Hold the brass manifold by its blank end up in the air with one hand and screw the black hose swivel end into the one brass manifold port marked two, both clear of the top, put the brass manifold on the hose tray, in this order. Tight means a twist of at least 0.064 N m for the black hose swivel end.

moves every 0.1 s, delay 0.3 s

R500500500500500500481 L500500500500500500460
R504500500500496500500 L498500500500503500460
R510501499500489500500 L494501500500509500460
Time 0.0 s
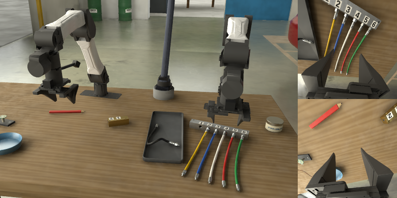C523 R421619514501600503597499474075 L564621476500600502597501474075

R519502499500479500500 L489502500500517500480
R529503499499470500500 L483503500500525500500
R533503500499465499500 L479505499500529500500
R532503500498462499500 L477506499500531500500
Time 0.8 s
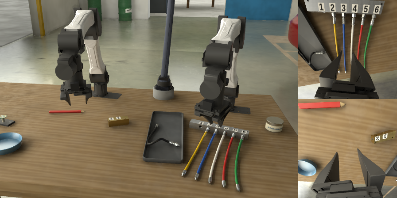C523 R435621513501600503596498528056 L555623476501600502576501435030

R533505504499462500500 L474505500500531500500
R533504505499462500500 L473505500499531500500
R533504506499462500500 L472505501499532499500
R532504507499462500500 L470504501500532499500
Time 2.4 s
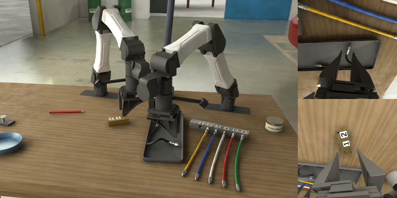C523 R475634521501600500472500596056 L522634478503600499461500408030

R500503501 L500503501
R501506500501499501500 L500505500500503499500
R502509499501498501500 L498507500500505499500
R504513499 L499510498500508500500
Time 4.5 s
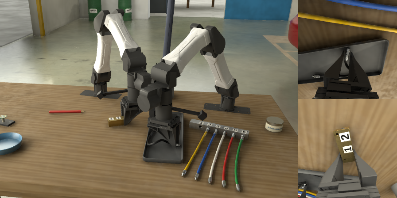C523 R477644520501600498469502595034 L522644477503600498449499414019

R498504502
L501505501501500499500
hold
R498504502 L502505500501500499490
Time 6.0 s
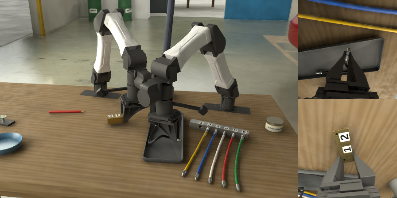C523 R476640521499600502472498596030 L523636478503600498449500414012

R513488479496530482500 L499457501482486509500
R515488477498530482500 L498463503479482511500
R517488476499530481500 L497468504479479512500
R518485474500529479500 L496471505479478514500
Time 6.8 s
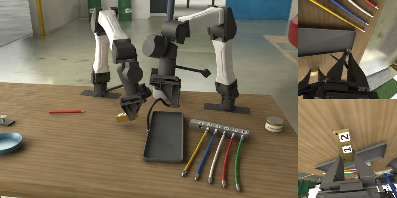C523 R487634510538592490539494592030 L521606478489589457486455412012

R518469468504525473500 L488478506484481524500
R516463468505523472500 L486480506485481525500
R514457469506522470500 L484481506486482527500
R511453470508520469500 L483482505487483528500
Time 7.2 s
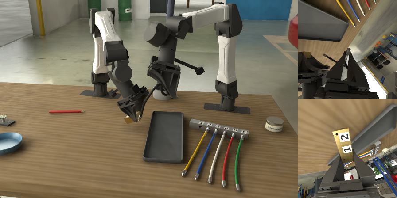C523 R492630502556580481564472571030 L517598481482573434523438425012

R508449470509518468500 L483483505488484529500
R504446471510516467500 L483485504489484530500
R500441473510514467500 L483486504490485530500
R493436476512511467500 L482488504491486531500
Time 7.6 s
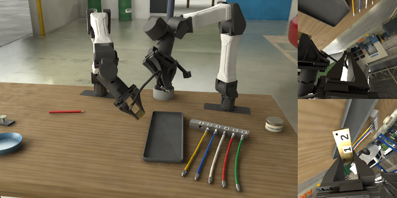C523 R494622492572564471569442544030 L512592483478554419559441445012

R487433478512509467500 L481489504491486532500
R486438483510505471500 L483490504492487532500
R489447490507502477500 L484490504493488533500
R495459496502499484500 L484491504493489533500
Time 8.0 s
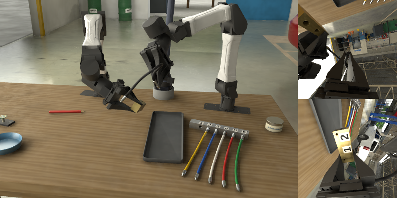C523 R492609483583543464550415515030 L505589484477535409586463464012

R500468501 L484492504494489533500
L483495504495490532500
L484501504496492529500
L487510502497494519500
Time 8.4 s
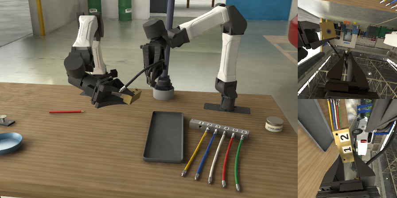C523 R487599478588529461532405501030 L499587486481518403598499481012

L490516500498497510500
L494513499
L497506500
L499500501
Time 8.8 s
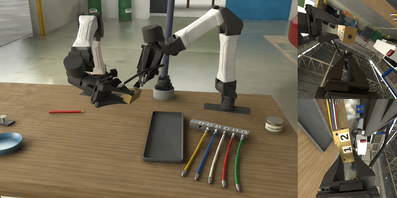C523 R487599478588529461531405501030 L494588487486509401595528489012

hold
hold
L498499502500499501500
L497498504
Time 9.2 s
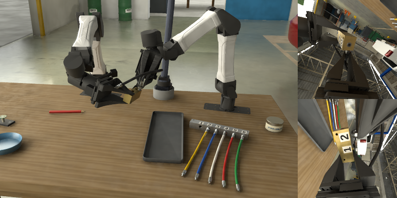C523 R487599478588529461531405501030 L493591487486508401595530489012

L495497505501499502500
L495494505
L496493504501499503500
L497495503501499502500
hold
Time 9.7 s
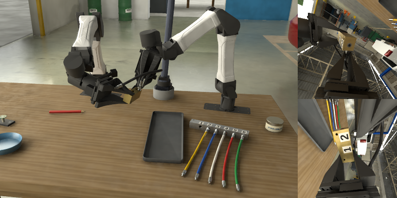C523 R487599478588529461531405501030 L492592488487509401595530490012

L498496501
L498496500
hold
hold
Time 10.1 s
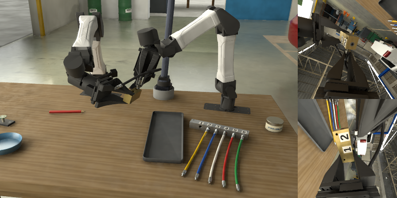C523 R487599478588529461531405501030 L491591489487510401595531491012

L497497501
L496497501
R503477505
L497497500
L497498500
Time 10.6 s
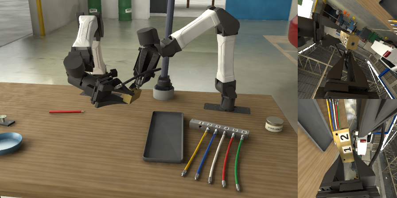C523 R487599478588529461531405501030 L491590489487510401595531491012

L497500501
L497501500
L497501500
L497500500
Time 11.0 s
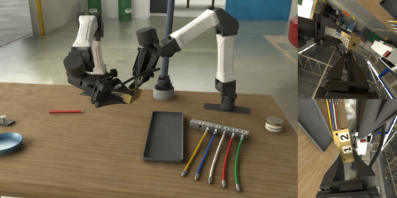C523 R487599478588529461531405501030 L490591489487510401595531491012

L497499500
hold
hold
L497499500498499503500
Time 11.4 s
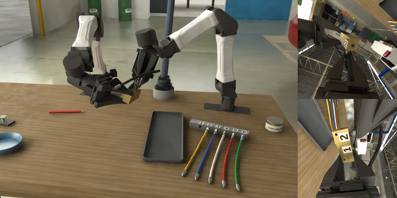C523 R487599477587529461531405501030 L490591489488510401595531492012

L497498500496499503500
L498497500496499503500
L498497500497499503500
L498498500498500503500
L497499500
L497500501
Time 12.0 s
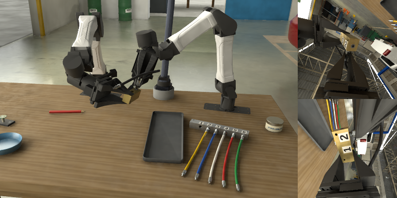C523 R487599477587529461531405501030 L490592489489507401595531492012

L497501501499500502500
L497502500
L496502500
hold
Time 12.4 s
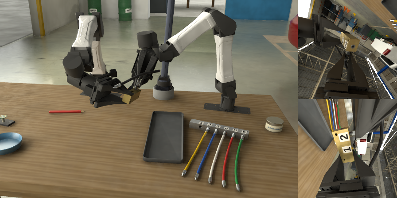C523 R487599477587529461531405501030 L490592489490505401594532492012

hold
L497502500499504501500
L497502501498508501500
L495501502496515501500
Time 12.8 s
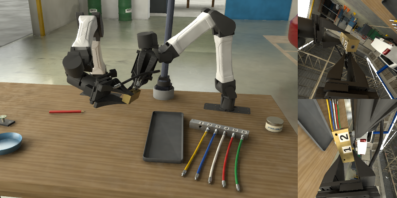C523 R487599477587529460532405501030 L489592489490505401594533492012

L495501503494522501500
L495501503492529501500
L495502503490534501500
L494502504490537501500
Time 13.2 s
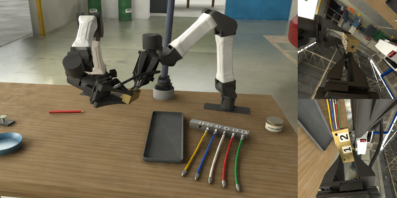C523 R487599477587529460532405501030 L490592489480500402593532482012

L494502504489538501500
L495502505489538501500
L496503505490537500500
L497503506492532500500
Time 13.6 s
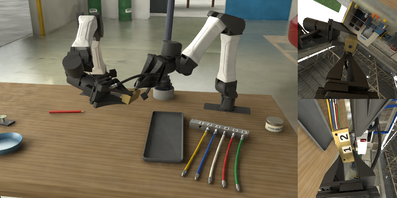C523 R486599477587529460532405500030 L489591488443487419576527442012

L497503506494527500500
L498503505496521500500
L498503505498515500500
L498503504500509500500
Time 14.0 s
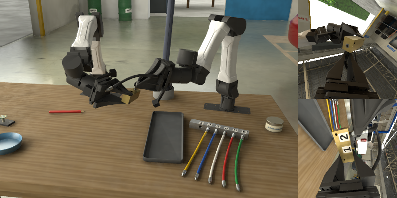C523 R486599477587529460531405500030 L488591489415477453545517412012

hold
hold
hold
L498503504502503499516
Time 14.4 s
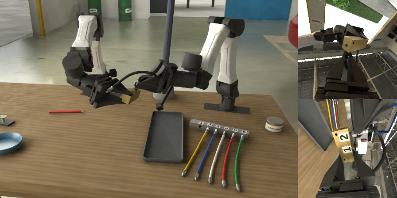C523 R486599477587529460531405499030 L488591489409475467531512406012

hold
hold
hold
L499500499502499500500
L499500499504495499500
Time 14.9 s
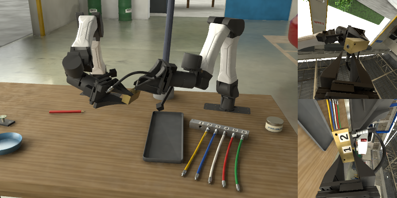C523 R486599477587529460531405499030 L488592490408476469529512405028

L500500497507489496500
L501500497511480492500
L501502497517471487500
L502502496523462484500
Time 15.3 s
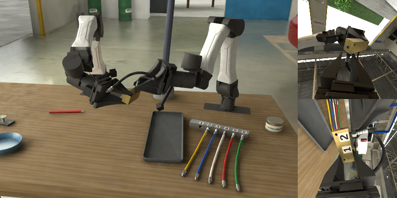C523 R486599477587529460531405499030 L487592491408477467530513406028

L503502497528458484500
L504501500531457485500
L504500502532458488500
L503498502531461492500
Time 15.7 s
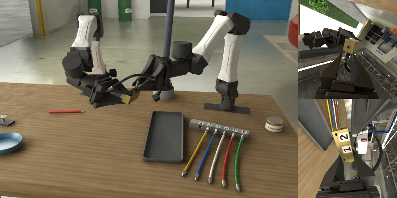C523 R486599477587529460531405499030 L487593489424500435563525426028

L502497501527465496500
L503498501519474499500
L503498498511483500500
L501497499506491500500
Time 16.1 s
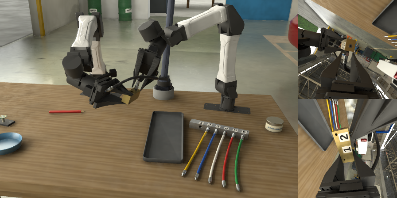C523 R486599477587529460531405499030 L489594489470543415594531483028

hold
hold
L501499496
hold
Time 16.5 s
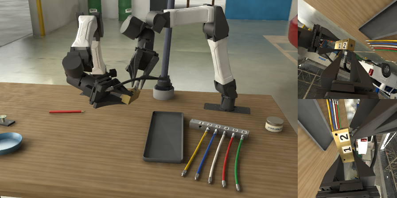C523 R486599477587529460531405499030 L489594490492561421595530513028

hold
L500498493499499501492
L500497490499501501481
L500497490498504501500
L501498492496509500496
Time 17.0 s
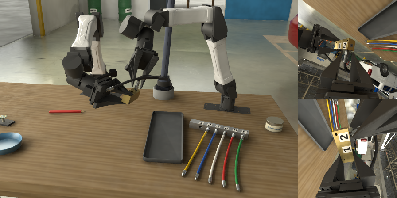C523 R486599477587529460531405499030 L489594490493561421595529514028

L501498493492520501500
L500498493488533502500
L499498494484547502500
L499498495481554502500
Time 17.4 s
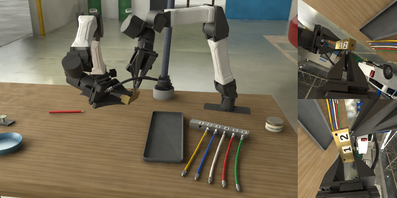C523 R486599477587529460532405498030 L489594489487561421595530508011

L498498497479559502500
L498498499479560502500
L498499500479560502500
L500498501479560502500
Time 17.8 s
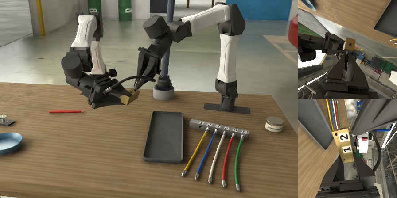C523 R486599477586530459531405497030 L488593488444547431583529452011

L500499502481556502500
L501499502483550502500
L501499501487539502500
L501499501491526501500
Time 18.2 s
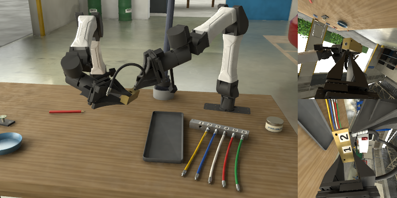C523 R485599477586529459531405496030 L488593488407532483521510403011

L501499500496514501500
L501498500499506500500
hold
hold
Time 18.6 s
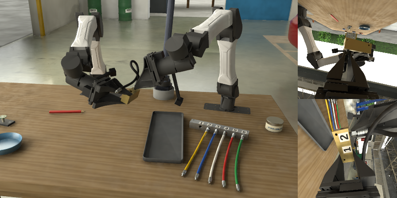C523 R486599477587529460530405497030 L488593489409531528468491406011

L500498499502496500514
L500498499503491500500
L501498497507478500500
L501498499511465500500
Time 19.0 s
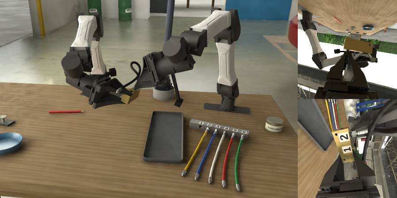C523 R486599477587529460530405497030 L488593489411532532463490407011

L500497500515453500500
L499497499518445500500
L498497497519440500500
L499498497519439500500
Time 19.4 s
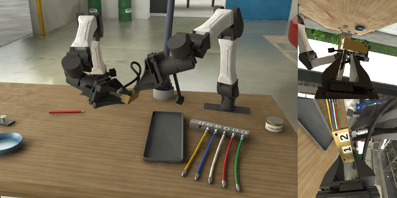C523 R486599477587529460531405498030 L488593489406532511488499401025

L500496497518439500500
L502496497518440499500
L502495497516443499500
L502495497513450499500
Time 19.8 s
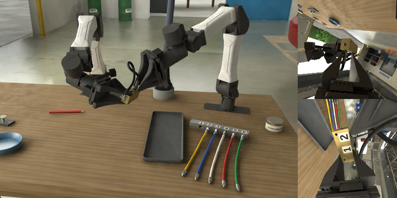C523 R486599477587529460531405499030 L488594488421539452558522422025

L503496498509462499500
L503497498506474499500
L504498498503485499500
L503498496500492499500
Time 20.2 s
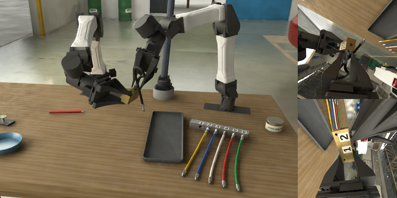C523 R486599477587529460531405499030 L488594488471557423594531488025

L503499496499496499500
hold
hold
hold
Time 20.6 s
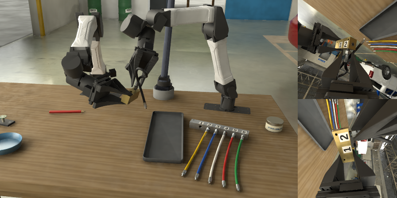C523 R486599477587529460531405499030 L489593489490562422594531512025

L501499496498498499490
L501499496498499499490
L500499496498502499492
L498499498496508500492
